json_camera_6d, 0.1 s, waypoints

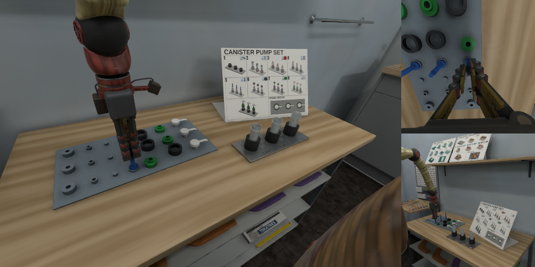R -186 46 479, -5 81 58, 49 53 -69, 10. Base. Camera 397, 6 -82 -57
{"arm": {"position": [-0.186, 0.046, 0.479], "rotation": [0.870, -0.246, 0.426, 0.489, 0.529, -0.693], "gripper": 0.010}, "base": [0.000, 0.000, 0.000]}

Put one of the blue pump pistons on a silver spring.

{"arm": {"position": [-0.187, 0.041, 0.475], "rotation": [0.876, -0.240, 0.419, 0.479, 0.532, -0.698], "gripper": 0.008}, "base": [0.000, 0.000, 0.000]}
